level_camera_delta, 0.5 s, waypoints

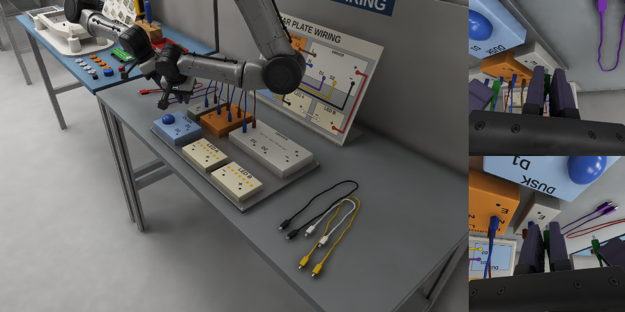R -172 585 1057, 9 90 42, -98 0 21, 11. L -249 585 1157, 46 89 -1, 3 0 100, 11. Base. Camera 714, -1 62 79, 100 1 0

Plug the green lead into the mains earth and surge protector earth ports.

R546514474502499499489 L552516459500499500489 B500500500
